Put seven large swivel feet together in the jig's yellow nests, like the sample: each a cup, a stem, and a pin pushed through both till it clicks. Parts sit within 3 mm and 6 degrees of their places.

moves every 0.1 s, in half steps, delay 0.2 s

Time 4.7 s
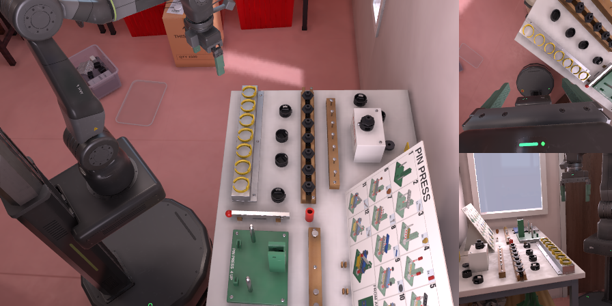C556 R462720477500600500558500419110e385633436

hold
B498497504
B492489514
B484478528
B477467541
B472458552
B469451559
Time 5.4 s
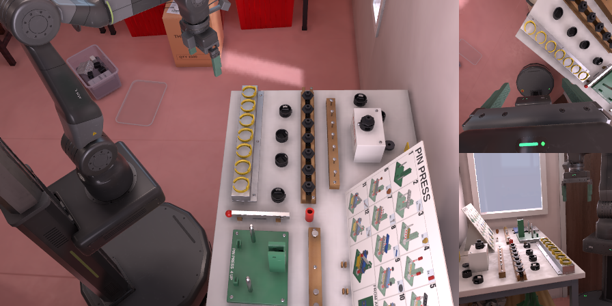C556 R458720475500600500564500423110e383633427

B467448563
B467448564
R500500500 B468450562
B471455556
B475463546
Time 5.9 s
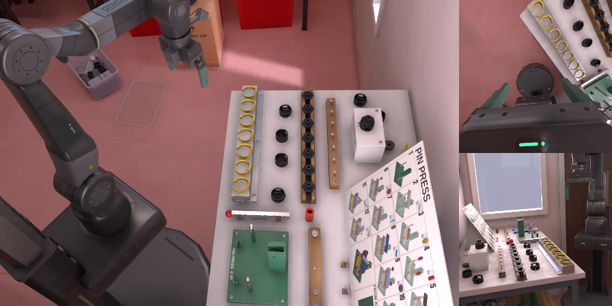C556 R447720462500600500580500440110e385633399

B481473535
B488484521
hold
hold
hold
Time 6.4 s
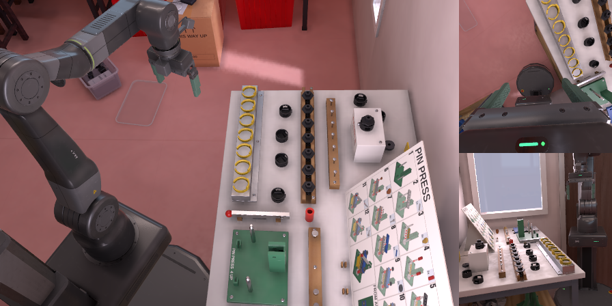C556 R442720455500600500586500449110e388633386

hold
hold
R516510493500494500460
R534522489500488500460
R555544482500480500460
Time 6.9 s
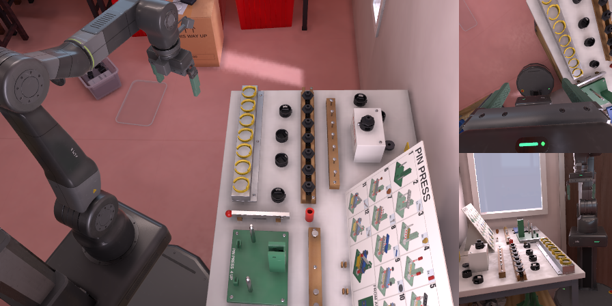C556 R445721455500600500588500452110e389633387

R573560475500472500500
R585572471500468500460
R589576471500466498475
R591576471500466498500
R591576469500466498500
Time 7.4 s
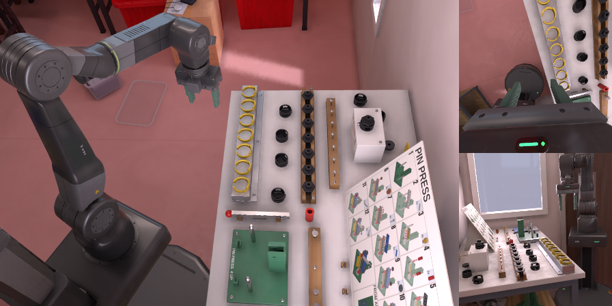C556 R463737450499600500597501474056e400636397

R591576469500466498500
R589578471500466498500
R589576471500466498500
R589576471500466498500
R589576471502466498500
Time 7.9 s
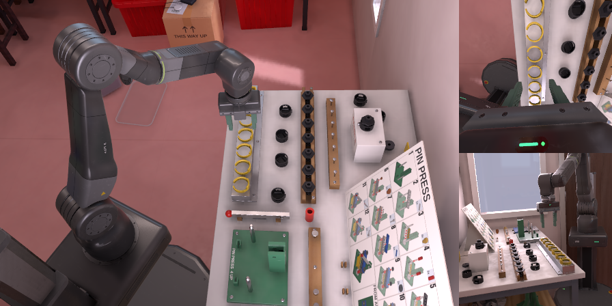C556 R488758442499600500600501506056e421645408

R585574471502468498500
R569566476500474498500
R551556482500480498500
R530540491500488498500
R512526498
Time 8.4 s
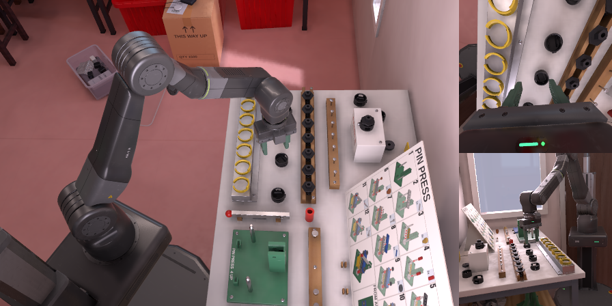C556 R508777436499600500595501531056e442657413

R500512500
hold
hold
hold
hold
hold
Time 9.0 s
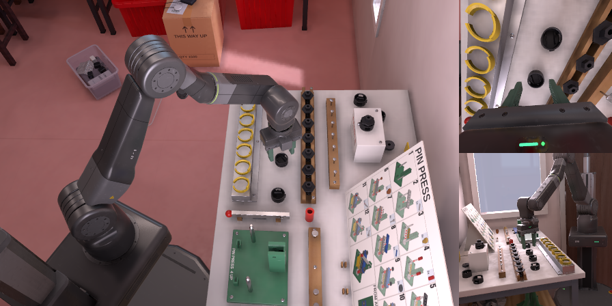C556 R510781435500600500594500533056e444660414

hold
R496496500
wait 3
R500520498
R500538498
R500532498
R498510498500500500460
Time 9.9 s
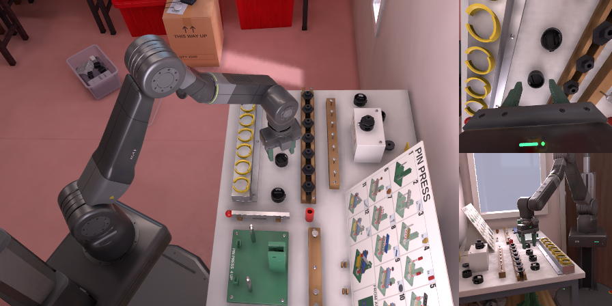C556 R510784435500600500594500533056e446662416

R496500498500500500460
R498498500500500498460
hold
R498498500500500500461
hold
